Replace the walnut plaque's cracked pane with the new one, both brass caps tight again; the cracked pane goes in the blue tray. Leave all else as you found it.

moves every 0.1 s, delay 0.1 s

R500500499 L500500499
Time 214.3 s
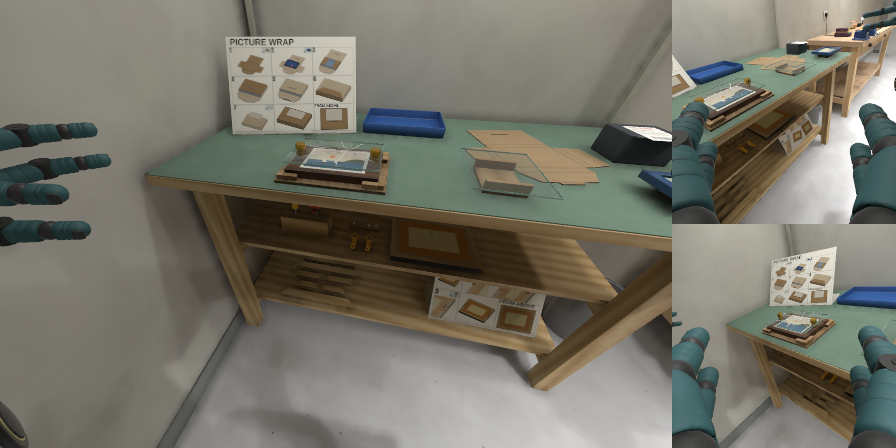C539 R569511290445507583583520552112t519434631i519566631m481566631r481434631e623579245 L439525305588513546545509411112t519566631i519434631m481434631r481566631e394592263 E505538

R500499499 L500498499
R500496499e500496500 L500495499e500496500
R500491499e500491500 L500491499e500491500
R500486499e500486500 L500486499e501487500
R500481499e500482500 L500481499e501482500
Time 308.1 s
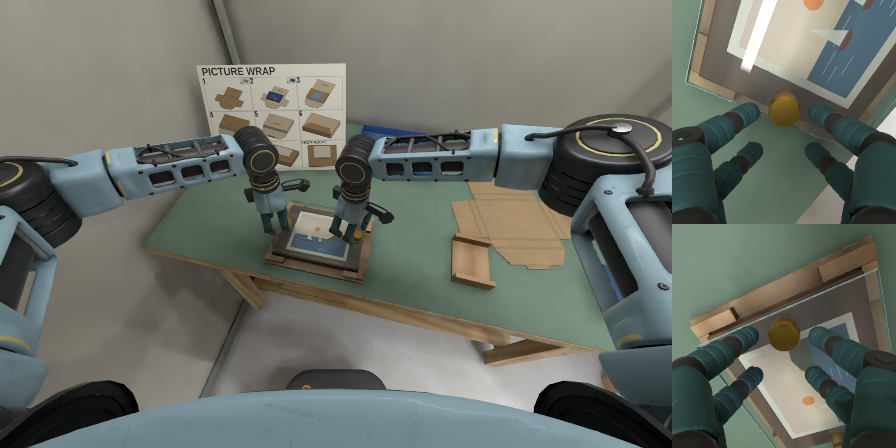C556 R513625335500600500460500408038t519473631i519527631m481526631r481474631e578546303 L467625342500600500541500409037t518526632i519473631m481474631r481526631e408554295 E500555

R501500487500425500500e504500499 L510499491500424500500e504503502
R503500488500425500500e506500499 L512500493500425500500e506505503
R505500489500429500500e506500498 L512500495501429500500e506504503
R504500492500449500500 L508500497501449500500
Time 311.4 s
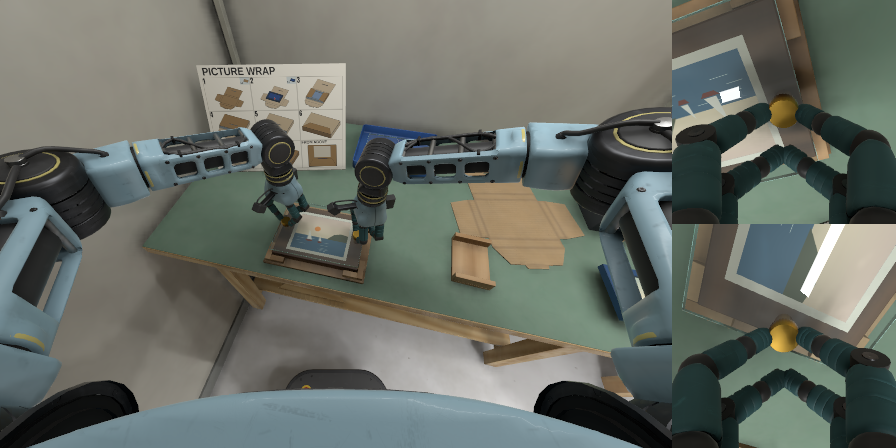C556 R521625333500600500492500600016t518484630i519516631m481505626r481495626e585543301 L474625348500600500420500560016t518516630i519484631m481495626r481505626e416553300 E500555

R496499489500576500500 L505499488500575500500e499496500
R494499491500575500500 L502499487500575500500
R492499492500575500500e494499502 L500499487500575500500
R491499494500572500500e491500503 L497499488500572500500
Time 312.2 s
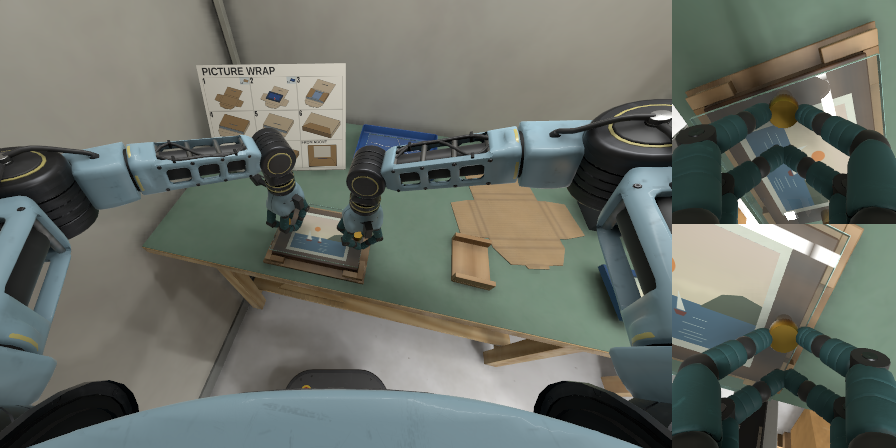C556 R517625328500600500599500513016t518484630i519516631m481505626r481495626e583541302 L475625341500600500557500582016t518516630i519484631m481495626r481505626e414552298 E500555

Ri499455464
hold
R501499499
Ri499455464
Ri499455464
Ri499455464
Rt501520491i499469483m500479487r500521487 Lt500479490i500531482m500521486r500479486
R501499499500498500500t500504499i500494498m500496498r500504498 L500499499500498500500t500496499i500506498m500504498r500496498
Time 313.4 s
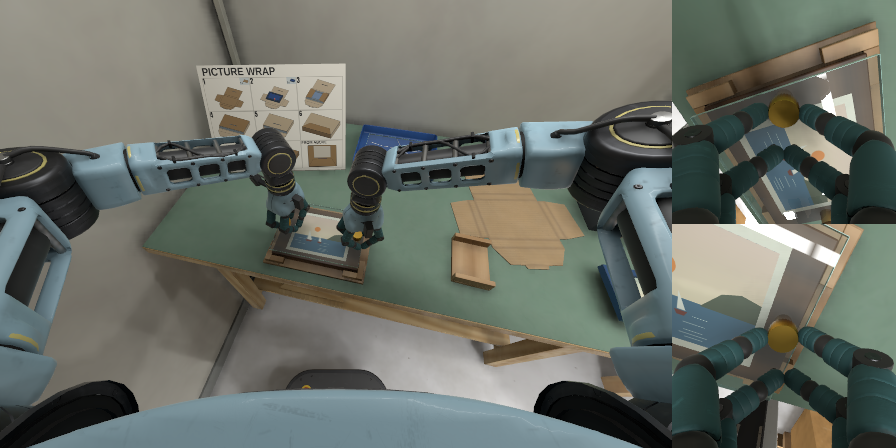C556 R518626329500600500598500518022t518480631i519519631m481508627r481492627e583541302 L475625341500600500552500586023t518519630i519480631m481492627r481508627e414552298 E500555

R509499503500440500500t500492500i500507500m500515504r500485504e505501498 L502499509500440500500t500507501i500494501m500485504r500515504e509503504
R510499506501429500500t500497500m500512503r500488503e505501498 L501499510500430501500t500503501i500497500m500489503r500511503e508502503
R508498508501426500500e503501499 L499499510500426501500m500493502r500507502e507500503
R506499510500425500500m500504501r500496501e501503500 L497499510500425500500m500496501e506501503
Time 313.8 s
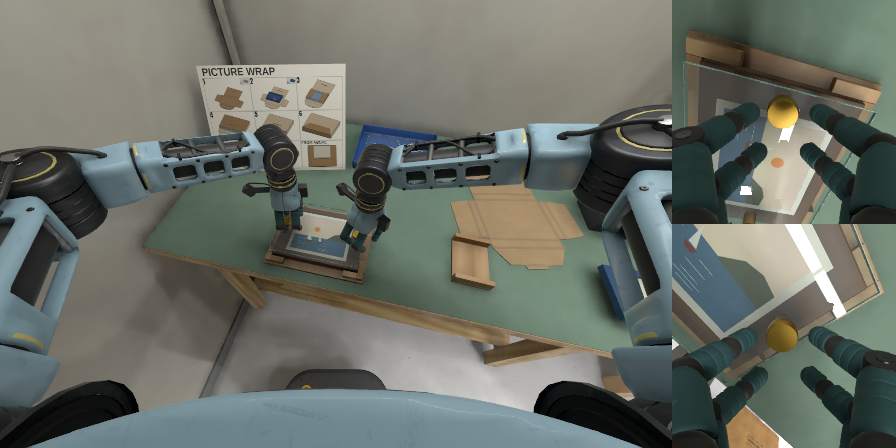C556 R521626331500600500556500583038t518473631i519527631m481524631r481476631e586542301 L475625345500600500476500597037t518527631i519474631m481476630r481524631e416553299 E500555

R503499510500425500500e498504501 L494499509501425500500e502501501
R501500511500425500500m500502500r500498500e496505502 L492499508501425500500r500502500e500502500
R498499510500425500500e494505502 L489499506500425500500m500499500e498502499
R496499510500425500500m500501500r500499500e492505503 L488499503500424500500e497502499
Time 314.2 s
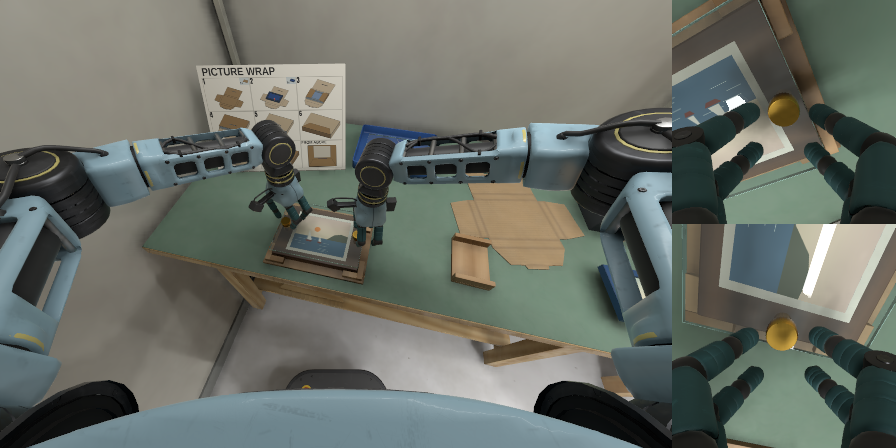C556 R521625335500600500473500596038t518473631i519527631m481526631r481474631e585543301 L473625348500600500410500544037t518527631i519474631m481474631r481526631e416553299 E500555

R493499508500424500500e491505503 L488499500500424500500e494502497
R491500507501424500500e490506502 L489500497500425500500e494502497
R490500505501425500500e489505503 L489500495500425500500e491501495
R489500503501425500500e489504503 L490500493500425500500e491501495
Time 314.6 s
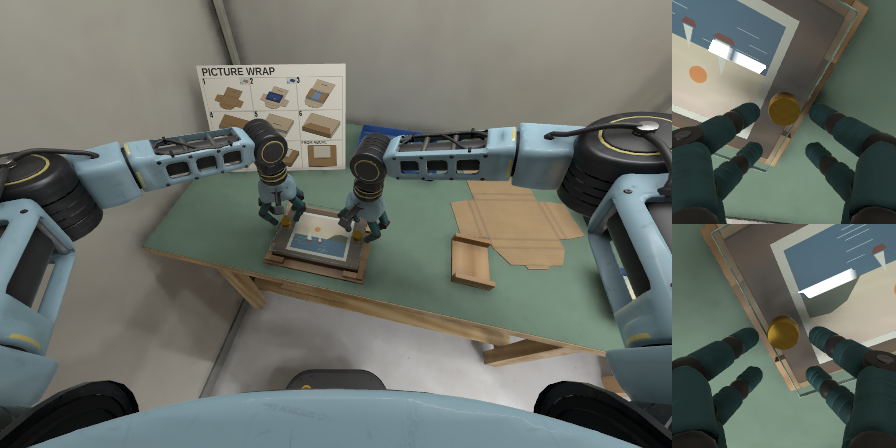C556 R519625337500600500414500550038t518473631i519527631m481527631r481473631e583544302 L470625348500600500405500469037t518527631i519474631m481474631r481527631e414553298 E500555

R489499500500425500500e489504503 L491499491500425500500e491501495
R488499497500425500500e490504503 L493499489500425500500e491502495
R489499495500425500500e492503501 L495499488500425500500e493502496
R490499493500425500500e494503502 L498499487500425500500e492502495
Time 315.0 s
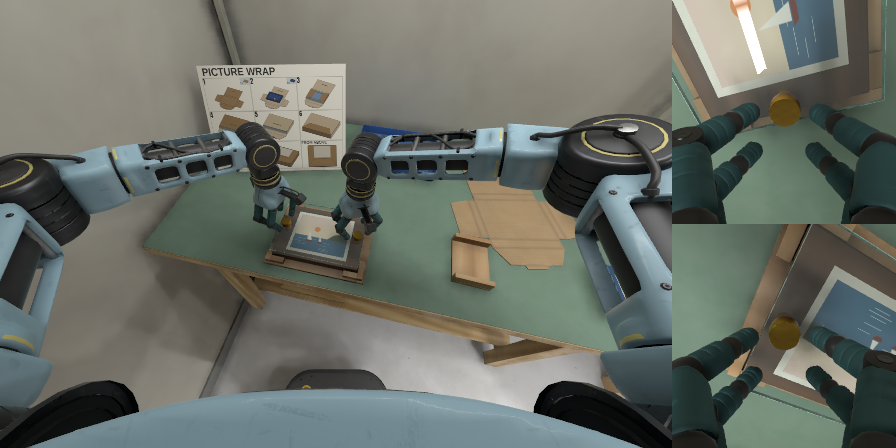C556 R515625338500600500406500466038t518473631i519527631m481527631r481473631e580545303 L467625346500600500462500407037t518527631i519474631m481474631r481527631e410553296 E500555

R492499490500424500500e496502501 L501499487500425500500e494502496
R494500489500425500500e498502500 L504499487500425500500e496503497
R497500488500425500500e500501500 L506499488500424500500e499502499
R499500487500425500500e503500499 L509500490500425500500
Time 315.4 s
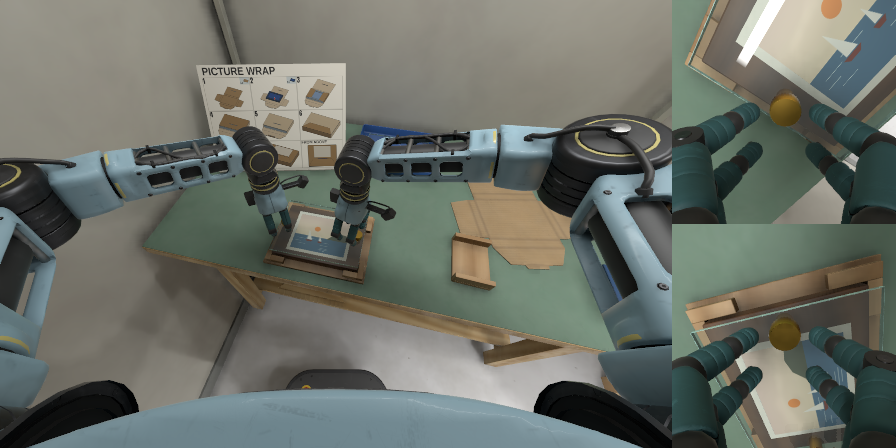C556 R513625335500600500466500406038t518473631i519527631m481527631r481473631e578546303 L467625342500600501547500412037t518527631i519474631m481474631r481527631e408554295 E500555

R502500487500425501500e504501499 L510500492500425500500
R504500487500425501500e508501498 L512500494500425500500
R505500490500434500500e507501498 L511500495500434500500
R504500493500456500500e503499499 L507500497500456500500
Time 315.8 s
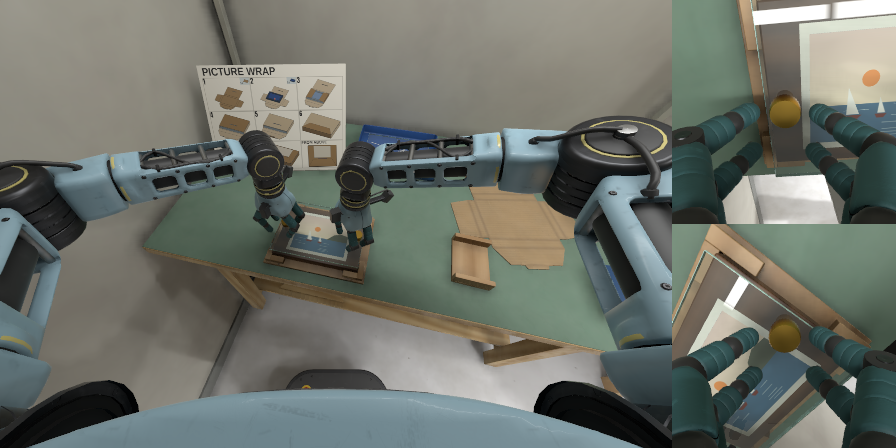C556 R513626331500600500550500413038t518473631i519527631m481527631r481473631e580546303 L470625339500600500598500479037t518527631i519474631m481474631r481527631e409555295 E500555

Re500499500 L503500498500478500500
R501499498500493500500
hold
hold
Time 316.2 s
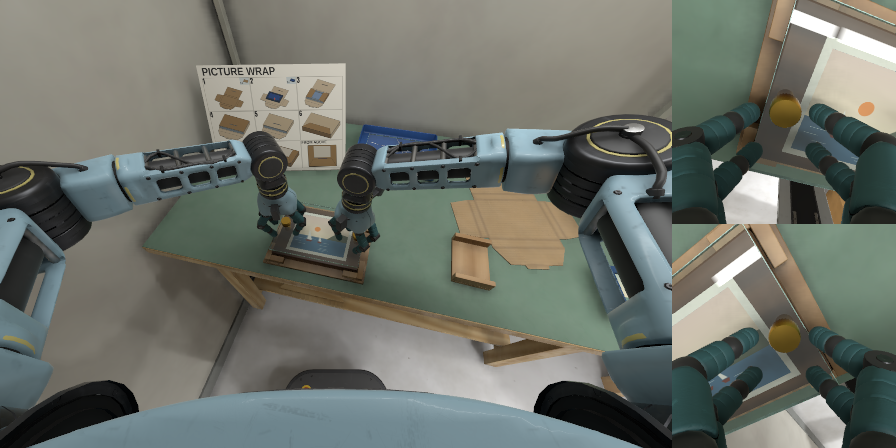C556 R514626330500600500572500431038t518473631i519527631m481527631r481473631e581545303 L471626339500600500600500507037t518527631i519474631m481474631r481527631e410556296 E500555

R500499499500501500500t500503500i500496500m500497500r500503500 L501499499500501500500t500496500i500503500m500503500r500497500
R500499499501503500500t500511500i500487500m500488500r500512500 L501498500500504499500t500488500i500512500m500512500r500488500
R499499500501510500500t500511500 L500498500500510499500t500488500
R499499501500519500500i500492500m500492500r500508500 L498499499500519500500t500494500i500506500m500505500r500494500
R497499504500538500500t500507498i500487495m500488496r500512496 L494500500500538500500t500490496i500515495m500514495r500486495
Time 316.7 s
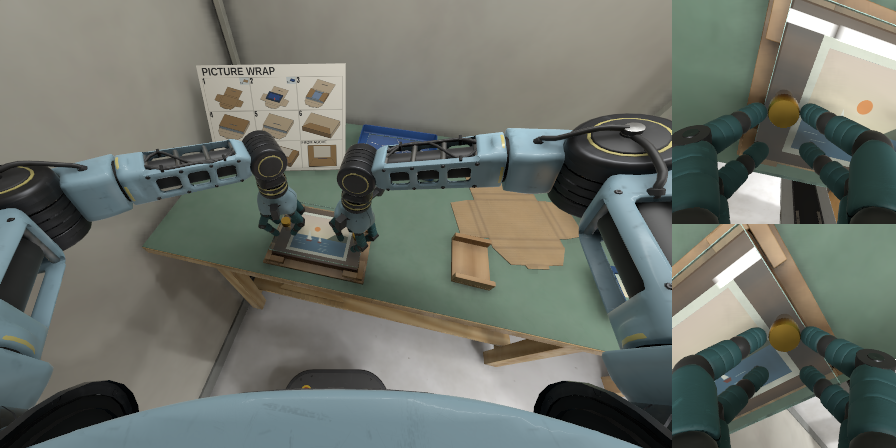C556 R513625330500600500569500428022t518481631i519519632m481519631r481481631e581545303 L471625339500600500600500503021t518518631i519481631m481482631r481519631e409556296 E500555

R497500507500556500500t500519491i500469483m500473485r500527485 L491500501500556500500t500478489i500533482m500530483r500470483
R497500509500568500500t500529482i500456467m500461470r500539470e493502502 L490500504500568500500t500469480i500546465m500542468r500458468e496496498
R499499511500573501500t500530481i500455465m500467473r500533473e494500501 L490499506500573500500m500532473r500468473e499495500
R501499511500575500500t501532481i500453464m500468474r500532474e496499501 L492499508501575500500t501468480i500546464m500532474r500468474e502495502
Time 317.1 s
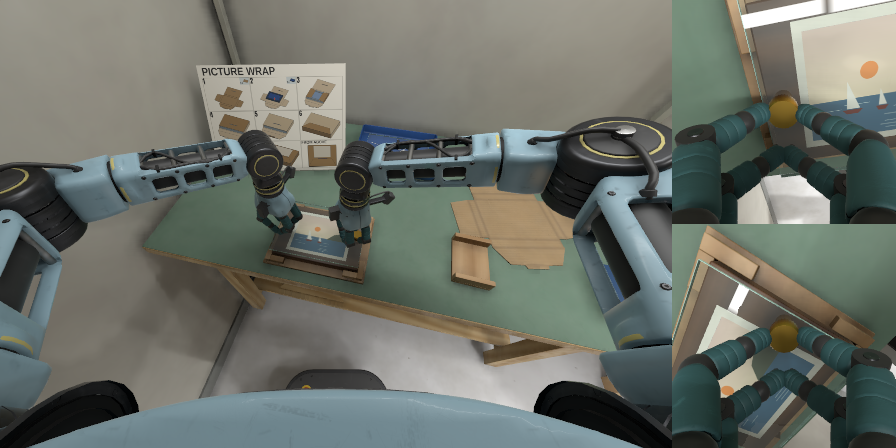C556 R512625332500600500522500402017t518484630i519517631m481505626r481495626e579546303 L469625340500600500587500451017t518516630i519483631m481495626r481505626e408555295 E500555

R504499510501575500500e498500501 L494499510501575500500i500546465e504497503
R506499509501575500500 L496498511500575499500e506498504
R509499508501575500500t500531482 L499498512500575499500e507500504
R511499506500576500500 L502498512500575499500e509500505
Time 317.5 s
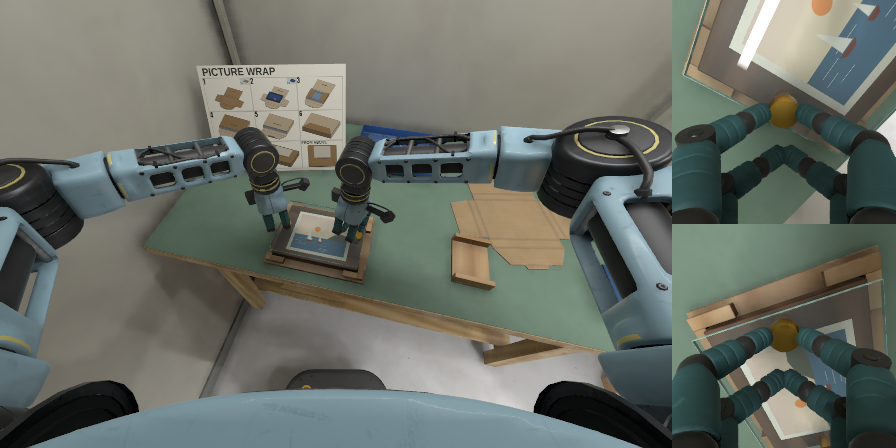C556 R513626336500600500439500420016t519484629i519516631m481505626r481495626e579546303 L467626343500600500519500402016t519515630i519483630m481496626r481505626e409554295 E500555

R512499504500576500500 L505499511501575500500e510498506
R512499501500575500500 L508499510501575500500
R512499499500575500500e507497498 L510498508501575500500
R512499496500575500500e507495498 L511498506500575500500
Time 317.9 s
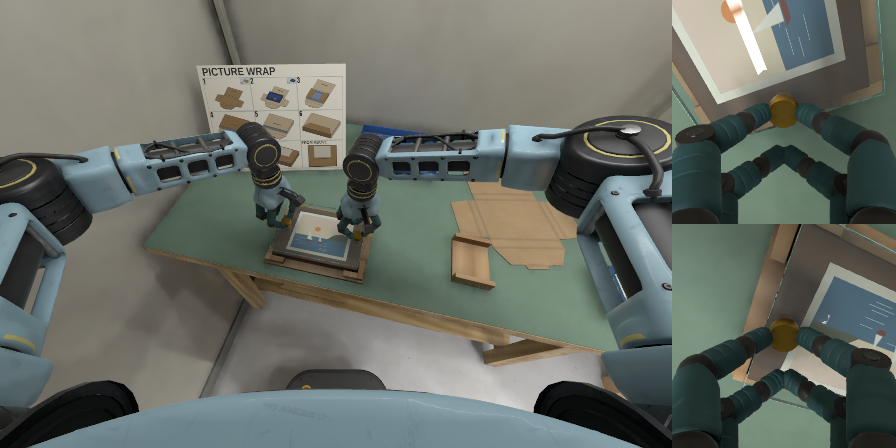C556 R517625338500600500400500496016t519484629i519516631m481505626r481495626e581546303 L468625347500600500437500423016t520515630i519483630m481496626r481505626e412553297 E500555

R511499494500575500500e509495497 L512499504500576500500
R510499492500576500500e509497497 L513499501500576499500
R508499490499576500500e508496497 L513499498500576499500
R506499489499576500500e505495498 L513499496500575499500
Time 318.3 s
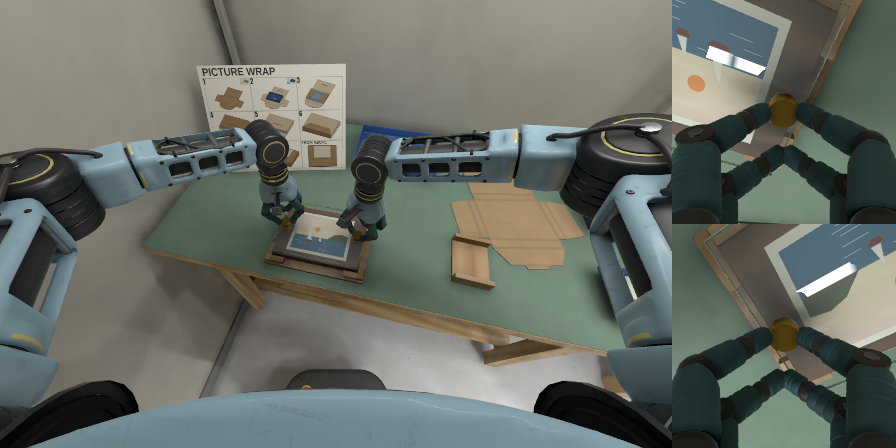C556 R520626336500600501433499574016t519484629i519516631m481505626r481495626e584545302 L471626349500600500400500500016t520515630i519483630m481496626r481505626e415553299 E500555

R503499488500575500500 L512499493501575500500
R500499488500575500500 L510499491501575500500
R498499488500575500500 L508499489501575500500t499468481i501546464e500499500
R496499489500576501500 L505499488500575500500e498497499
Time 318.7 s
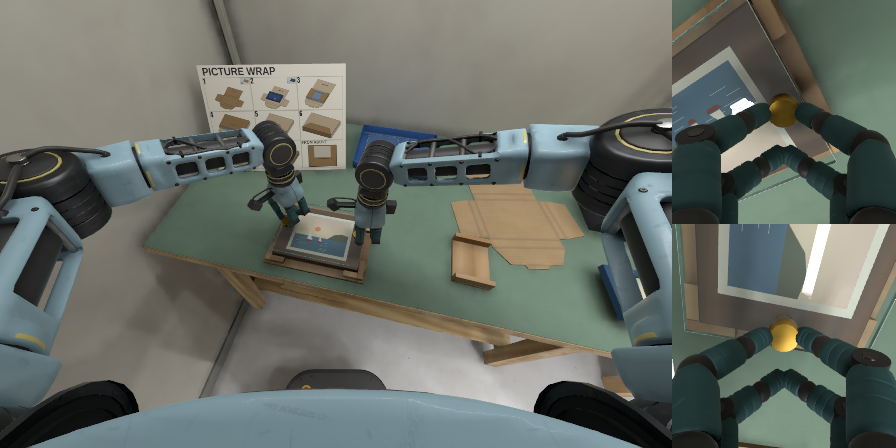C556 R521626332500600501513499599016t519484630i519516631m481505626r481495626e586543301 L475626347500600500436500576016t520515630i519483630m481496626r481505626e417553300 E500555

R494499490500576501500 L503499487500575500500e497496499
R492499492500576501500e493498502 L500499487500575500500t499468482i501546464e494497497
R491499494500572501500e491498503 L498499488500571500500i501546464e495498498
R493499496500551500500 L498499491500551500500i501546464
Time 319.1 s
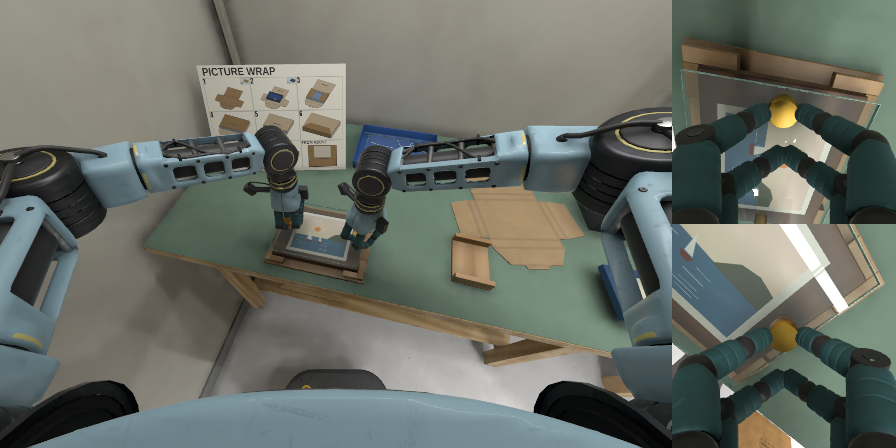C556 R519626329500600501585500553016t519484630i519516631m481505626r481495626e585542301 L476626343500600500517500599016t519515630i519483630m481496626r481505626e415552299 E500555

R497499498500528500500 L499499495500528500500i501546464
Li501546464
Li501546464
Li501546464
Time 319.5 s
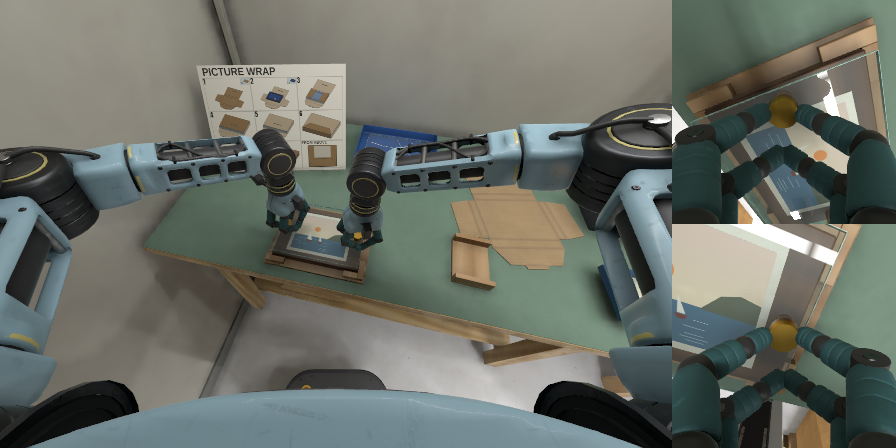C556 R517626328500600500599500510016t519484630i519516631m481505626r481495626e584542302 L475626341500600500559500581016t518515630i519483630m481496626r481505626e414552298 E500555

Li501546464
Ri501454463 Li501546464
Li501546464
L502499498t500469482i501546464
Li501546463
Li501546463
Li501546463
Li501546463
Li501546463
Li501546463
Rt500517493i501472486m500482489r500518489 Lt500483493i501528486m500518489r500482489
R501499499500499501500t500499500i500499500m500501500r500499500 L501499499500499500500t500499500i500499500m500501500r500501500
R502499499500494500500t500498500i500502500m500502500r500498500 L502499500500494500500t500502500i500498500m500498500r500502500
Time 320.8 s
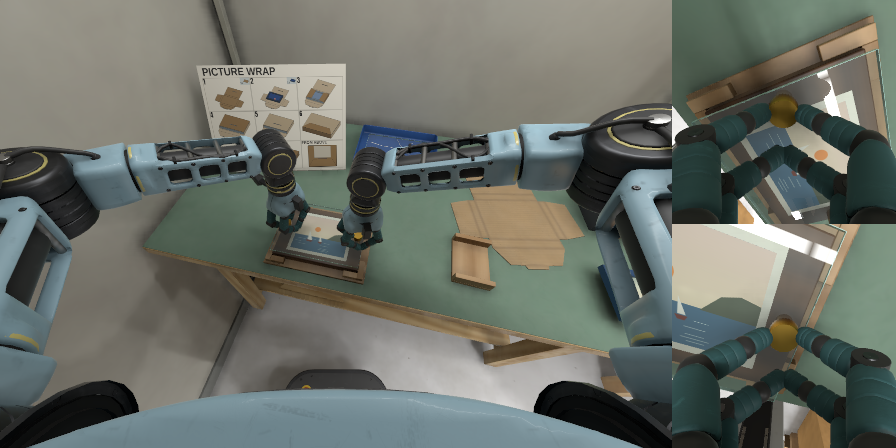C556 R517626328500600500599500510016t519484630i519516631m481505626r481495626e584542302 L475626341500600500559500581016t518515630i519483630m481495626r481505626e414552298 E500555

R503500499500487500500t500496500i500504500m500504500r500496500 L502499501500487500500t500504500i500496500m500496500r500504500
R505500500500472500500t500492500i500509499m500512502r500488502 L502499503500472500500t500509500i500492500m500487502r500511502
R507499502500453500500t500490500i500509499m500515503r500485503 L502499506500452500500t500510500i500491499m500485503r500514503
R509499504500437500500t500494501i500506500m500515504r500486504e505501498 L502499509500436501500t500506501i500495500m500485504r500514504e509500504
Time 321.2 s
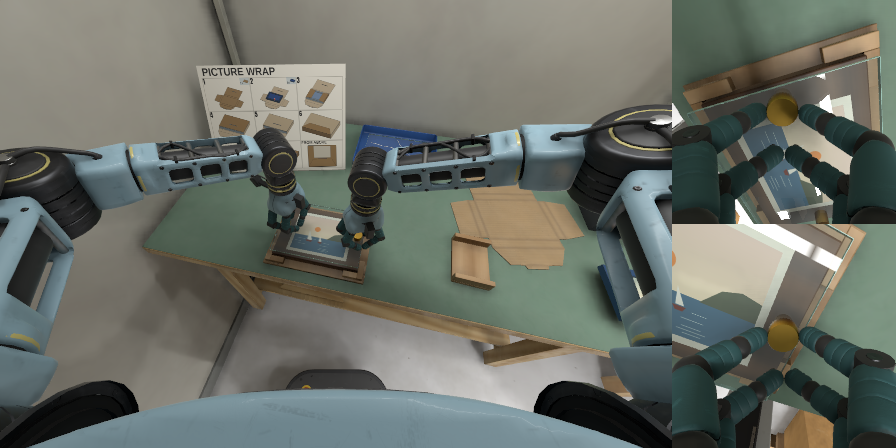C556 R518626328500600500597500524025t519479630i519521631m481510627r481490627e584542301 L476626342501600500547500588026t518520630i519478631m481491627r481510627e414553299 E500555

R509499507500428500500t500498501m500510503r500490503e503501499 L501499510500428501500m500489503r500510503
R508499508500425500500m500506502r500494502e503502499 L499498511500425501500r500507502
R506499510500424500500m500504501r500496501e500501500 L496498510500425500500m500496501
R503499510500424500500 L493499509500424500500
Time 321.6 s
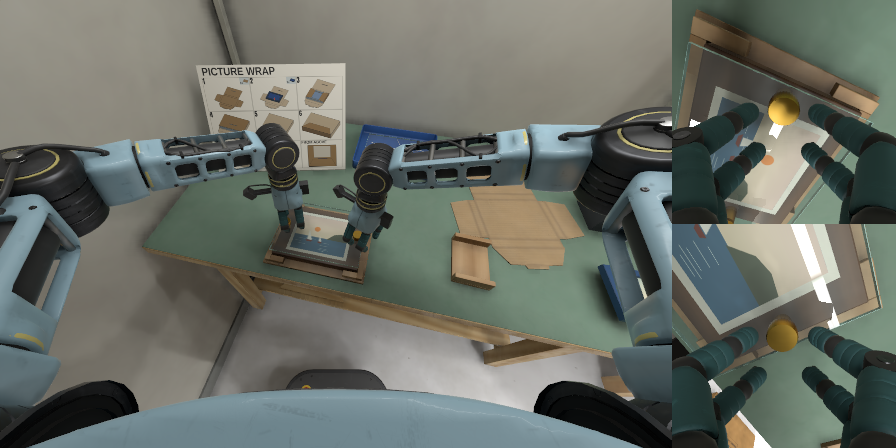C556 R521625331500600500543500590037t519473631i519527631m481524631r481476631e586543301 L476625346500600500461500592037t518526631i519473631m481475631r481524631e417552300 E500555

R500499511501424500500r500498500 L491500507500424500500
R497499510501424500500 L489500505500424500500r500501500
R495500510501424500500e492505503 L488499502500424500500
R493500508500424500500e488502504 L488499499500424501500
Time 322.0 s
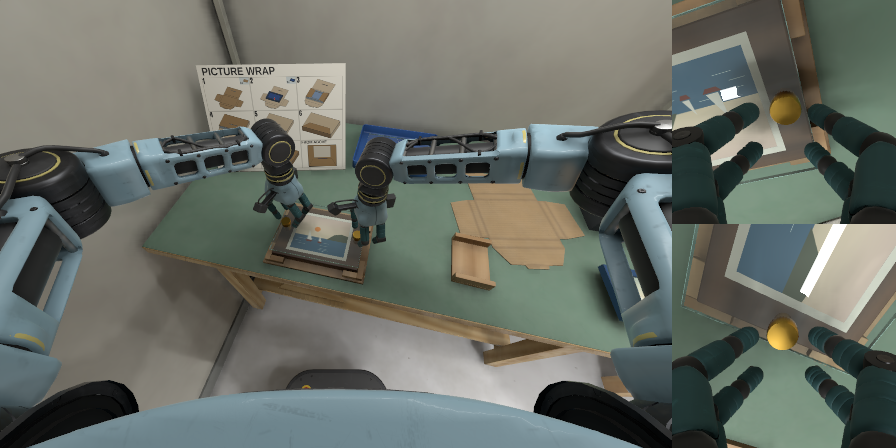C556 R521625335500600500468500595037t519473631i519527631m481526631r481474631e585544301 L473625348501600500408501539037t518526631i519473631m481474631r481526631e416553299 E500555

R491499507500424500500 L488499497500425501500e492499496
R490499504501424500500 L489500495500425500500e493500497
R488499502501424500500 L490499493500424500500e491500495
R488499499501424500500 L492500490500424500500e491501495
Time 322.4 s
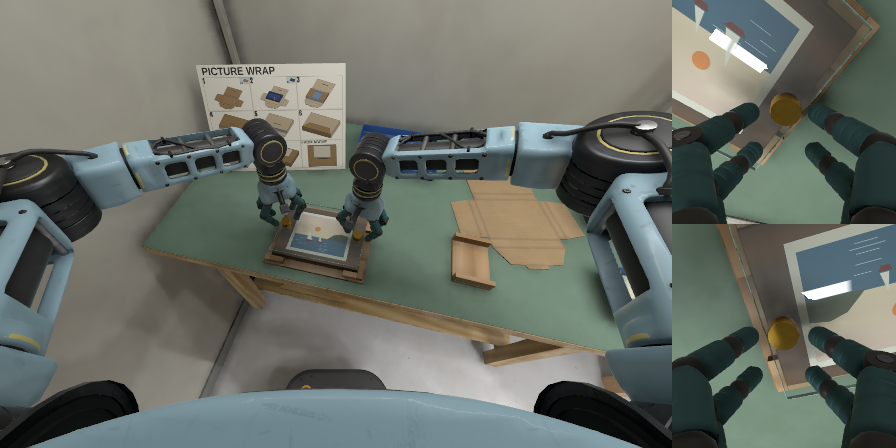C556 R518625337499600500406500535037t519473631i519527631m481526631r481473631e582544302 L469625348500600500411500454037t518526631i519473631m481474631r481526631e413553298 E500555

R488500496501424499500 L494500488500424500500e491501495
R490500494501424500500 L496499487500424500500e493503496
R491499492500424500500 L499499487500424500500e495502497
R493499490500424500500 L502499487499424500500e497503498
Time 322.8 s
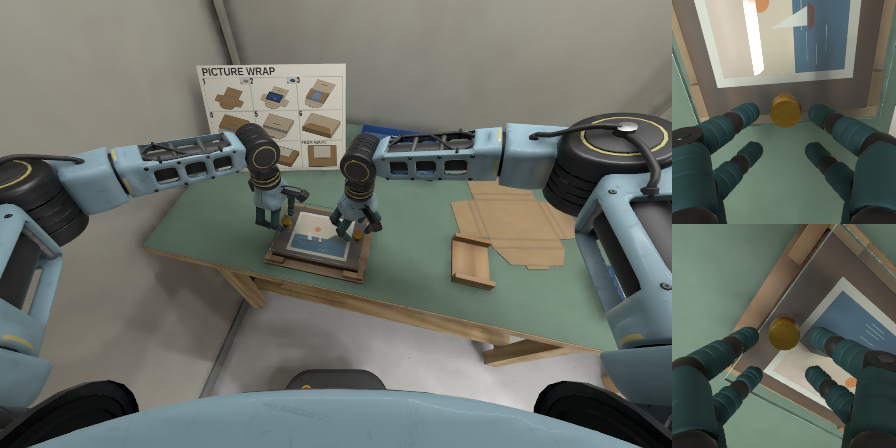C556 R515626337500600500413500450037t519473631i519527631m481526631r481473631e579545303 L467626345500600500479500402037t518526631i519473631m481474631r481526631e410554296 E500555

R495500488500424500500 L504500488499424500500e497502498
R497500488501425500500 L507500489500424500500e499503499
R500500487501425500500 L509500490500424500500e501504500
R501500489501438500500 L509500492500438500500e504503502
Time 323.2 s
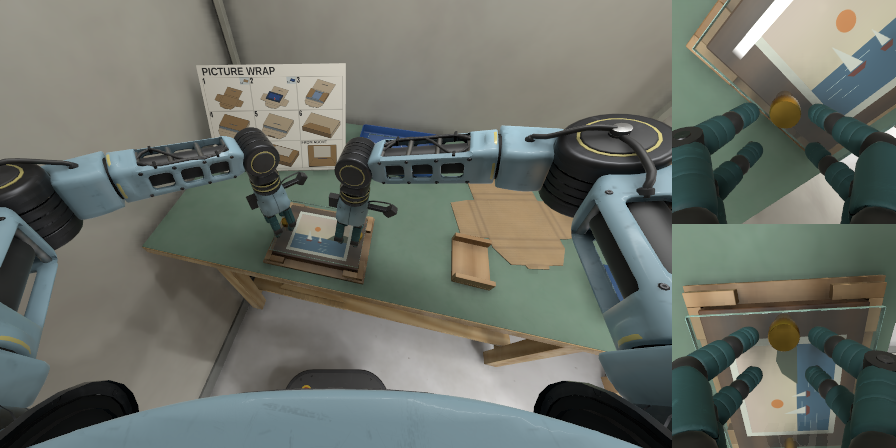C556 R512625334500600500484500401037t519473631i519527631m481526631r481473631e579546303 L468625341500600500563500422037t518526631i519473631m481474631r481526631e408554295 E500555

R501500492500461500500 L506500495500461500500e504503502
R501500496500482500500
hold
L500499499500499500500
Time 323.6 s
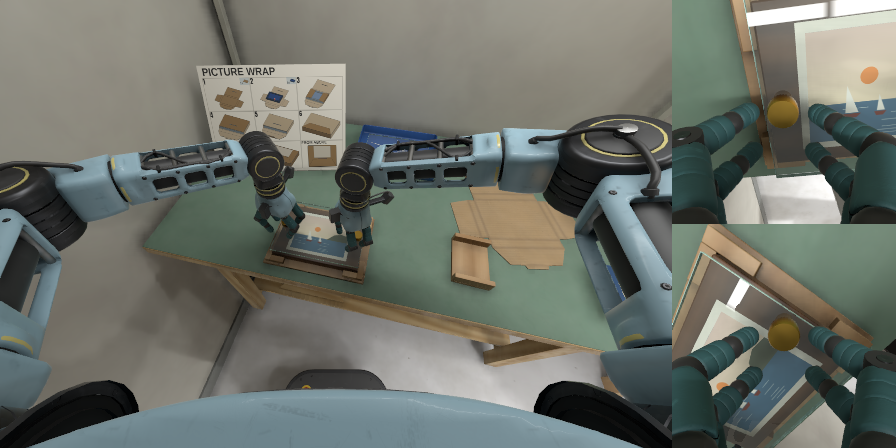C556 R512626331500600500538500408037t519473631i519527631m481526631r481473631e580546303 L470626340500600500594500467037t518526631i519473631m481474631r481526631e409555295 E500555

hold
Rt500506500i500494500m500494500r500506500 Lt500494500i500506500m500506500r500494500
R501499500500501500500t500512500i500488500m500488500r500512500 L500499499500501500500t500488500i500512500m500512500r500488500
R501499500500503499500t500512500i500488500m500488500 L499499499500503501500t500488500m500512500r500488500
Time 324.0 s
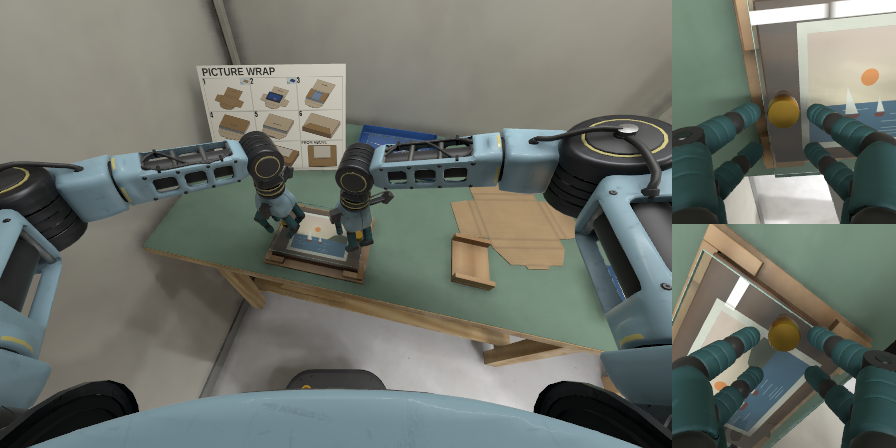C556 R513626331500600500539500408032t519476631i519524631m481524631r481476631e580546303 L470626339500600500595500468032t518523631i519475631m481476631r481524631e409555295 E500555

R500499501500510499500t500504499i500494499m500495499r500505499 L498499499500510501500t500496499i500505499m500506499r500494499
R499499502500519500500t500512494i500478490m500480491r500520491 L496499500500519500500t501487494i500521491m500520491r500480491
R499499505500538500500t500524486i500462476m500466478r500534478 L494500502499538500500t501475486i500537478m500534478r500466478
R500499508500556500500t500531481i500455465m500460468r500540469 L493500505500555500500t500469481i500544468m500539469r500461469
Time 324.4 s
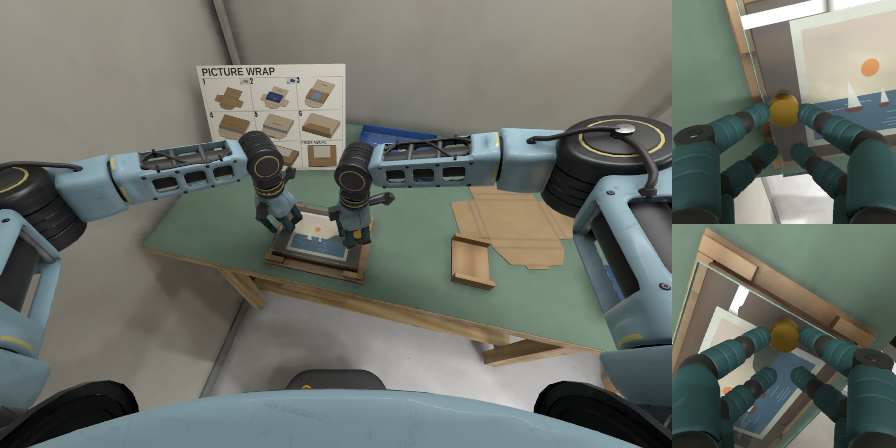C556 R512626332500600500526500403018t519484630i519518631m481508628r481491628e579546303 L469626340500600500589500455018t519517631i519483630m481492628r481508628e408555295 E500555

R502498510500568500500t500529482i500456466m500470475r500530475e496501501 L493499507500568500500i500543468m500531475r500469475e502496502
R504498510501573500500t500530482i500454465m500469475r500531475e497499501 L494499509500573499500t499468481i500545466m500532474r500468474e502494502
R506498509501574500500e500498500 L496499511500575499500
R508498508501575500500t499530483e501499500 L499498511500575499500
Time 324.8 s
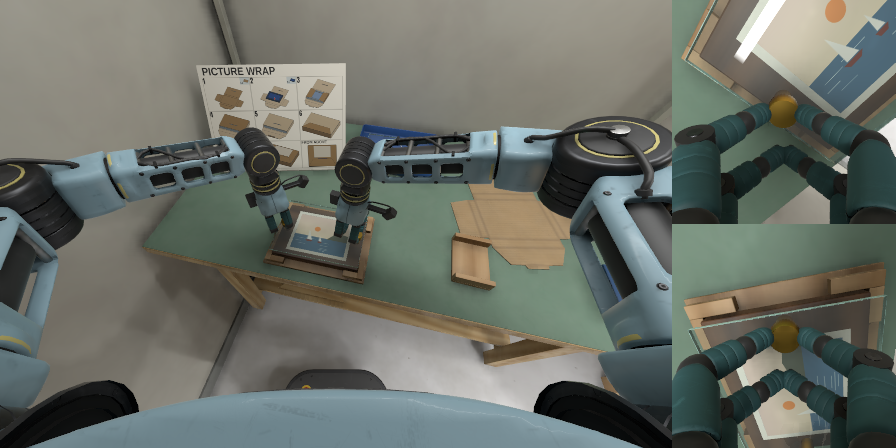C556 R513626335500600500451500413016t519485629i519517631m481504626r481495625e578546303 L467626342500600500533500405016t518515630i519483630m481496626r481505626e408554295 E500555

R510498507500575500500e504499499 L501499511500575500500
R511498505500575500500e504497499 L504499511500575500500
R512499502500575500500e507497498 L507499510500575500500
R512499500500575500500e507496498 L509499508500575499500
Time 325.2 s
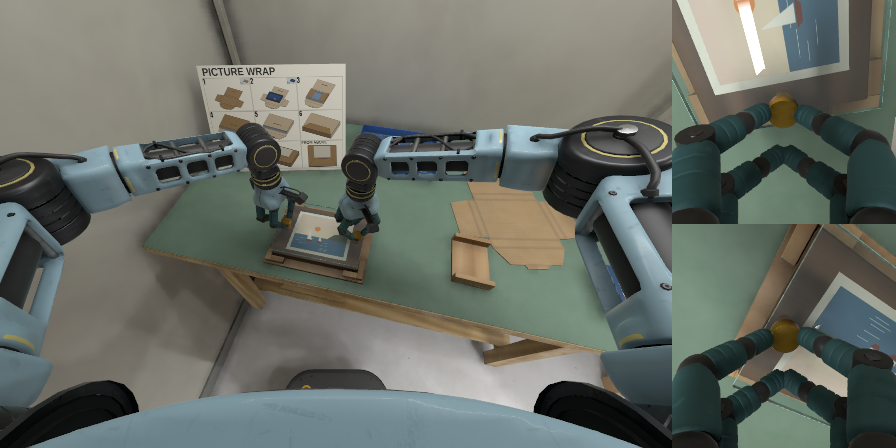C556 R517626338500600500400500492016t518485629i519517631m481504626r481495625e580546303 L467626347500600499440499420016t518515630i519483630m481496626r481505626e412553297 E500555

R512499498500575500500 L510499506500575499500
R511499495500575500500 L512499504500575499500
R510499493500575500500e509498497 L513499501500575500500
R509499491500575500500e506495498 L513499499500575500500
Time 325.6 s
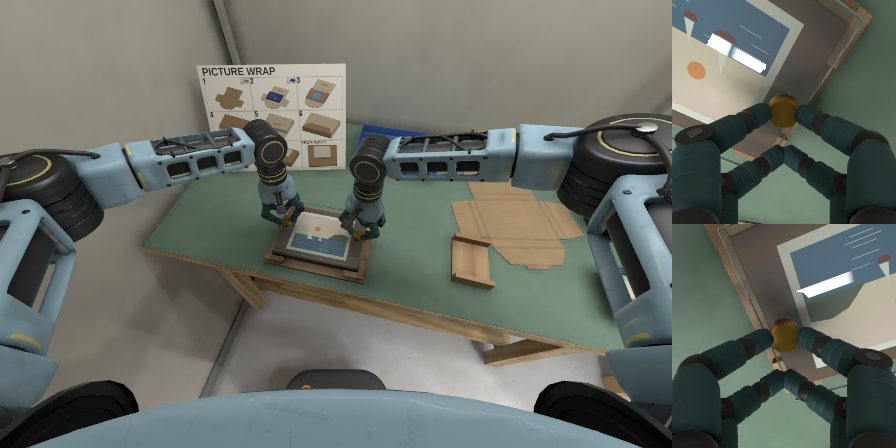C556 R520626337500600500422500563016t518485629i519517630m481504626r481495625e583545302 L470626349500600499401500484016t518515630i519483630m481496626r481505626e414554299 E500555

R507498490500575500500 L512499496500575500500
R505498489500574500500 L512498494500574500500e505497502
R502498490500568500500 L509499492500567500500e504497502
R501499491500560500500 L507499491500559500500e502497501
